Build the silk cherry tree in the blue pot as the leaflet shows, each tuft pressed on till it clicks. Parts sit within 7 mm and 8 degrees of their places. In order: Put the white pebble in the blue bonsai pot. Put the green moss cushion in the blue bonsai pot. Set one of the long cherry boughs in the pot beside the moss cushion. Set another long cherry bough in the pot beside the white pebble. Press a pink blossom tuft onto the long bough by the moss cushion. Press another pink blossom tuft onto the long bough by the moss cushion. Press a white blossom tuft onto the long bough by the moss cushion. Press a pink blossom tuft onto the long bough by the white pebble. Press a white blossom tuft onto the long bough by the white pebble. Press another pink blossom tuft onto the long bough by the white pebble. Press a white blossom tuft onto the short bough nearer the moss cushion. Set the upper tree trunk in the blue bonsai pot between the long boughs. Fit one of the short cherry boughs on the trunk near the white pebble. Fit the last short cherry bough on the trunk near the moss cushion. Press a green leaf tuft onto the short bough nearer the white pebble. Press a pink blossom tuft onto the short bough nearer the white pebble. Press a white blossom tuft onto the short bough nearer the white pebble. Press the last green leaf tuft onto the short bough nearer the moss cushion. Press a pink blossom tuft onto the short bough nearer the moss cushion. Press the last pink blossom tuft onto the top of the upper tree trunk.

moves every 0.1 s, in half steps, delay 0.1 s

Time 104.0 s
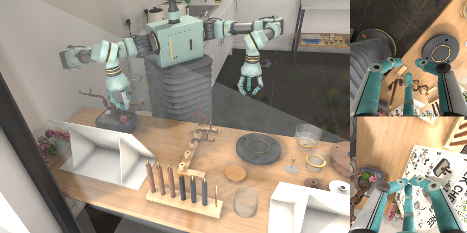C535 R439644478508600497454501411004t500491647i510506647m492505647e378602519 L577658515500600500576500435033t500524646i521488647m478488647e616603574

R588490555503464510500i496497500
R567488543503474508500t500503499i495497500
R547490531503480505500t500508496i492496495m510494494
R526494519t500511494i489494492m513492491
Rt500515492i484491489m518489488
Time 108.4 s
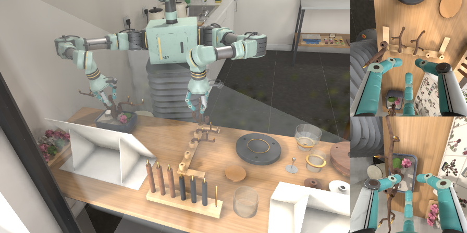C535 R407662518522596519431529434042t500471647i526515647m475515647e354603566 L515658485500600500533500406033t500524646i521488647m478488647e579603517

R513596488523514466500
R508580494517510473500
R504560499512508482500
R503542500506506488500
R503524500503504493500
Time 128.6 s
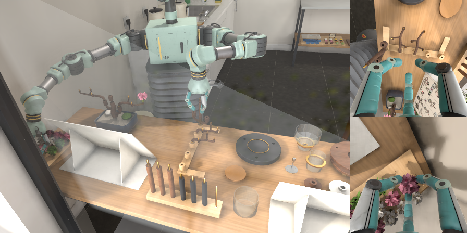C535 R323689467482593469403478490036t500476646i522513646m476513647e364620549 L515658485500600500533500406033t500524646i521488647m478488647e579603517

R464390536498516501500
R489398550500516503500
R513410560501516502500
R537420569501516502500
R558426574501518502500
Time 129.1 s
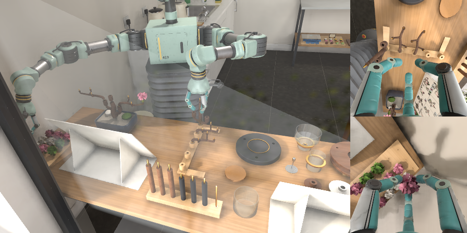C535 R318667476477593471403477502032t500477646i521512645m478512646e358608557 L515658486500600500533500406033t500524646i521488647m478488647e579603517

R578434575501520502500i494495498
R592440574500522500500
R603450571502522499500m508496497
R611456568503522500500t500506498i493496497
R616464562503522500500
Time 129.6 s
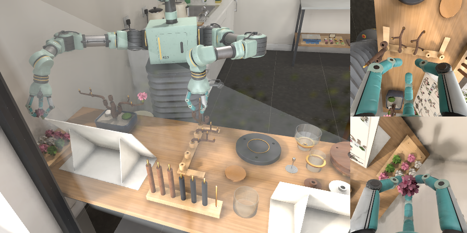C535 R336654493472593475404476517031t500477646i521511646m479512646e349600577 L515658486500600500533500406033t500524646i521488647m478488647e579603517

R618468558503522500500
R620472554503522500500
R625474551503522500500
R627478547503522500500
R629482543503522500500e527458451
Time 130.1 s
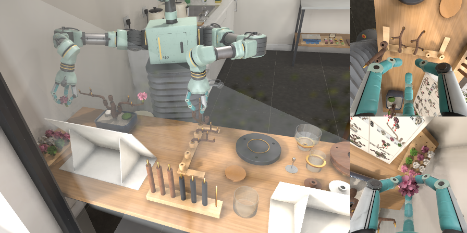C535 R365647507467592481410475535031t500478646i521511645m479512646e350595580 L515658485500600500533500406033t500524646i521488647m478488647e579603517

R630484540503522500500
R630486537503522500500
R632488533503522500500
R633492531502522499500
R633496528502520499500
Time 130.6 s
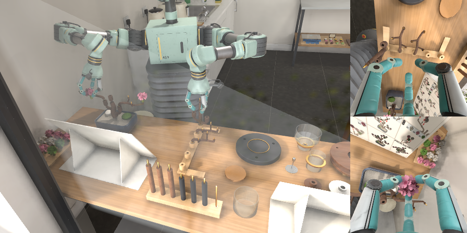C535 R390645514463592487416473548031t500478646i521511645m479512646e356587569 L515658485500600500533500406033t500524646i521488647m478488647e579603517

R632498523502520499500
R633500521503518500500
R630502517503516500500
R618504514502514499500
R603506510500512500500
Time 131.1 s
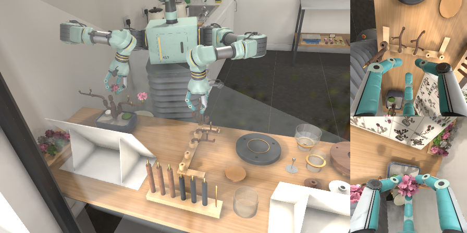C535 R422645520461592494425472560031t500478646i521512645m479512646e378582543 L516658485500600500533500406033t500524646i521488647m478488647e579603517

R578508506500510500500
R554510503500506500500
R531508502500504497500
R514506502
hold
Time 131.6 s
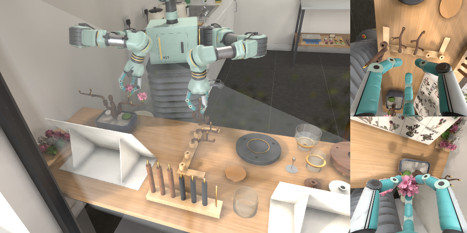C535 R434647521461592496428472563031t500478646i521512645m479512646e388583534 L516658485500600500533500406033t500524646i521488647m478488647e579603517

R501500502i493497497m507495497
hold
hold
hold
hold
hold
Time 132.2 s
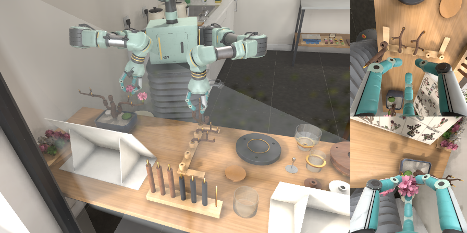C535 R435647520462592496428472563031t500478646i520512645m478512646e389584534 L516658485500600500533500406033t500524646i521488647m478488647e579603517

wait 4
R498500501
Ri494495498
hold
R500498503
hold
hold
R500494500508506504500
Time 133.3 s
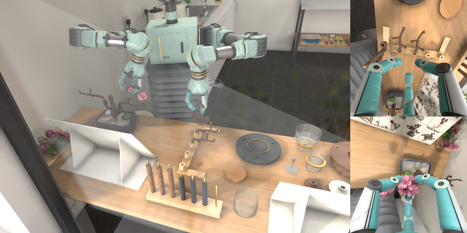C535 R434648520462592496428472563031t500478646i521512646m479512646e388584534 L516658485500600500533500406033t500524646i521488647m478488647e579603517

R500490497519510509500
R501490494528514512500
R501492494532514514500
R501500494535516514500 L501498502
R502506496535516514500
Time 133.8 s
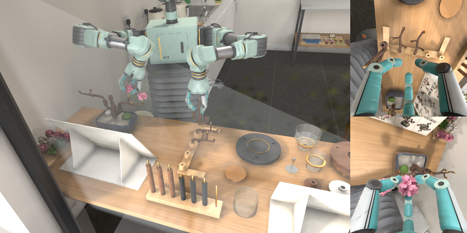C535 R434647520455588516436456563031t500478646i521512646m479512646e394582532 L516658485500600500533500406033t500524646i521488647m478488647e579603517

R502510499531516512500
R500508500524512510500
R498504501516508506500
R500502503510504503500
hold
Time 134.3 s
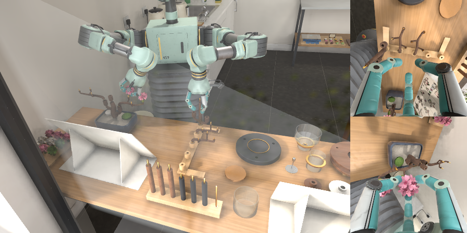C535 R434648519451579538446439558031t500478646i521512646m479512646e402583528 L516658485500600500533500406033t500524646i521488647m478488647e579603517

hold
hold
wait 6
R498512501501500502500
R498524501502500503500
R498534501503500505500
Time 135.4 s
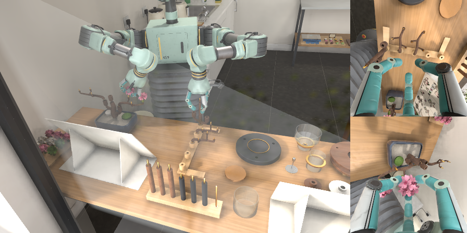C535 R434650519450578539447437557031t500478646i521512646m479512646e403583527 L516658485500600500533500406033t500524646i521488647m478488647e579603517

R500532503
R500526503
R498522504
R498516504
R500516503
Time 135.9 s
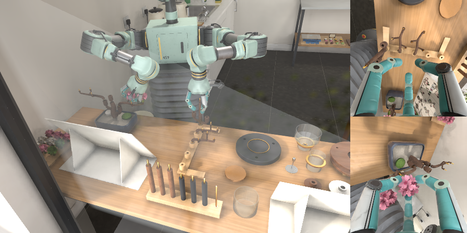C535 R434656519449576540448436556031t500478646i521512646m479512646e404588525 L516658485500600500533500406033t500524646i521488647m478488647e579603517

hold
hold
R500500503
hold
hold
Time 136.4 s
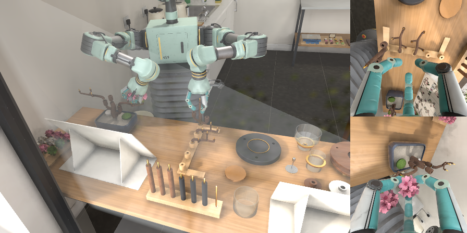C535 R434658520449576540448436556030t500479645i521511646m479512645e404590524 L516658485500600500533500406033t500524646i521488647m478488647e579603517

Rt500508497i488493494m512492495
Rt500511496i484491492m515490493
R498506501t500511495m516490492
R498512501
R497518502i485490492
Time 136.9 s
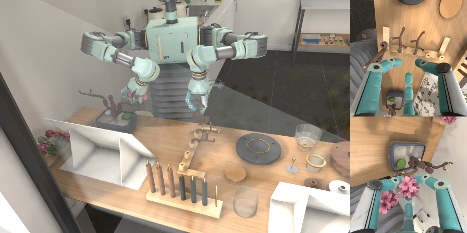C535 R434658520449576540448436556028t500480645i520512645m480512645e403590524 L516658485500600500533500406033t500524646i521488647m478488647e579603517

R498520504t500509496i484489492
R497518502
Rt500506498i491495496m509495496
R500498503t500505499i496498499m505498499
Ri496499499
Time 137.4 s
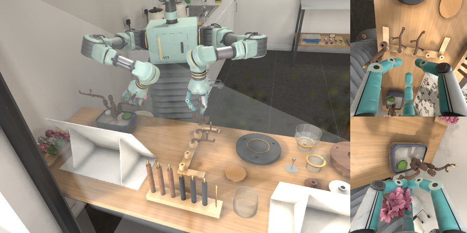C535 R433662519449576540448436556000t500490641i506502639m493503639e403593524 L516658485500600500533500406033t500524646i521488647m478488647e579603517

Rt500492505i508506507m492506507
Rt500496505i507505507m494504507
Rt500499504i504503505m496503505
Rt500503502i499500502m501499502
Rt500505500i497498500m504498500
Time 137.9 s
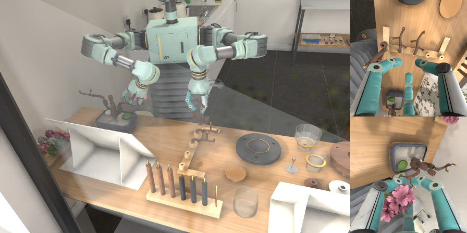C535 R434662520449576540448436556011t500487646i512507646m488507646e403592524 L516658485500600500533500406033t500524646i521488647m478488647e579603517

Rt500505500i496498500m504498500
R500494503t500505500i496498500m505497500
R500484503t500505500i496498500m504498500
R500472503i496498500m505497500
R501462502i496497500
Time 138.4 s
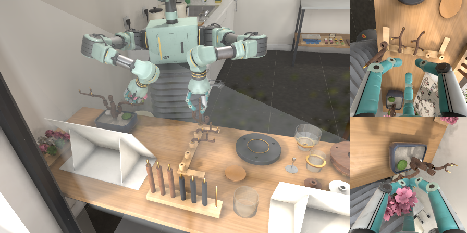C535 R434660520449576540448436556001t500493647i508505647m493505648e403592524 L516658485500600500533500406033t500524646i521488647m478488647e579603517

R501460502t500507496i493495496m509495495
R501460502t500513493i485491490m516490489
R501462502t500517490i480489486m521488485e505478507
R501466502t500518490i480488486m521487485e503482505
R500472503
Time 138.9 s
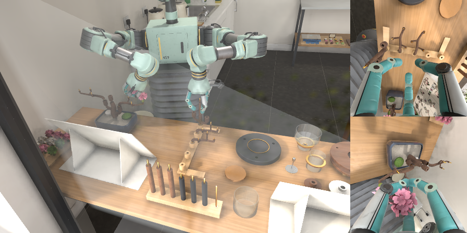C535 R434652519449576540448436556000t500495647i506504647m495504647e404585526 L516658485500600500533500406033t500524646i521488647m478488647e579603517

R500480503
R500486503
hold
hold
hold
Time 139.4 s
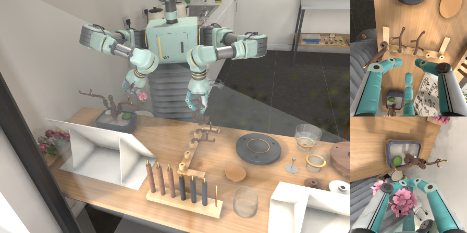C535 R434648519449576540448436556000t500495647i506504647m495504647e404583527 L516658485500600500533500406033t500524646i521488647m478488647e579603517

R507498493497490500500
R513500481495480496500
R521502468493464490500
R525506460492454486500
R526514454493442483500
R526522454493436480500
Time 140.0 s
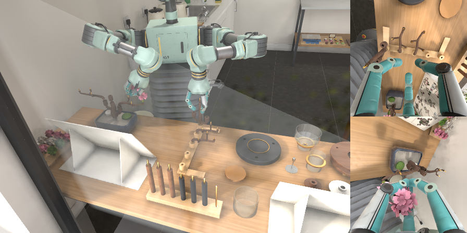C535 R437649514446580527435440547000t500495647i506504647m495504647e408581526 L516658485500600500533500406033t500524646i521488647m478488647e579603517

R525530455495432479500
R523534459496430478500
R519538464498430477500
R515542470501430477500e461538501
R511546475504430478500
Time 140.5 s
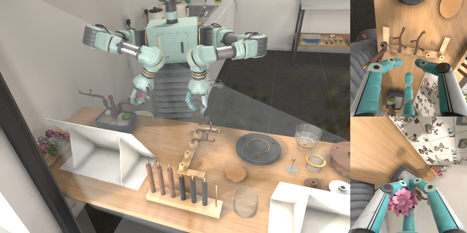C535 R443657503454589498412454508000t500495647i506504647m495504647e407583525 L516658485500600500533500406033t500524646i521488647m478488647e579603517

R511548477506430478500
R508548480506432478500
R507550483509432479500
R506552484512432482500
R505556487514430482500
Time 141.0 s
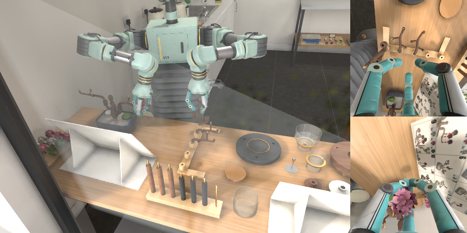C535 R446668496475595483415470457000t500495647i506504647m495504647e396592527 L516658485500600500533500406033t500524646i521488647m478488647e579603517

R505558489517430486500
R503560490518430487500
R503562490519432489500
R503564493520434490500
R502560496517438493500
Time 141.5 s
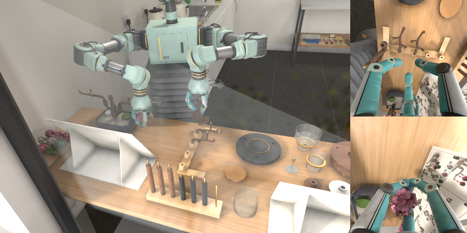C535 R448684493496599490453489413000t500495647i506504647m495504647e390605528 L516658485500600500533500406033t500524646i521488647m478488647e579603517

R500554497514446495500
R500544500510458497500
R500534500509472499500
R501532502504484499500
R500536503
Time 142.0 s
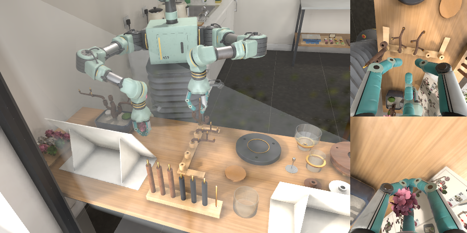C535 R448694493500600499484499401000t500495647i506504647m495504647e391610526 L516658485500600500533500406033t500524646i521488647m478488647e579603517

R500544503
R500546503
R501542502
R501534502
R501522502
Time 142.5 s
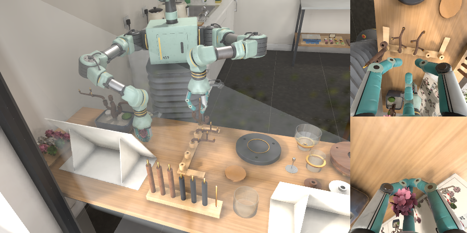C535 R448705493501600500487500401000t500495647i506504647m495504647e393617525 L516658485500600500533500406033t500524646i521488647m478488647e579603517

R500512503
R500504503
hold
hold
hold
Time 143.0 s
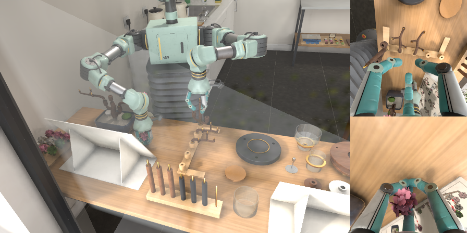C535 R448708493501600500487500401000t500495647i506504647m495504647e393619525 L516658485500600500533500406033t500524646i521488647m478488647e579603517

Rt500514492i484490488m517489487
Rt500502496i495497494m505496493
Rt500488499i509504499m491504498
Rt500485500i513507501m486507500
Rt500486501i512507502
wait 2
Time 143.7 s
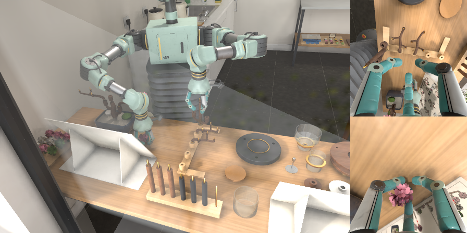C535 R448708493501600500487500401022t500480646i516509647m483510646e393619525 L516658485500600500533500406033t500524646i521488647m478488647e579603517

hold
hold
hold
hold
hold
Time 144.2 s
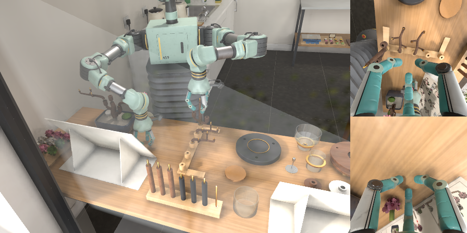C535 R448708493501600500487500401029t500478647i519511647m480511647e393619525 L516658485500600500533500406033t500524646i521488647m478488647e579603517

Rt500498500i501501500m499501500
Rt500490500i509505500m492505500
Rt500488500i510506500m490506500
hold
hold
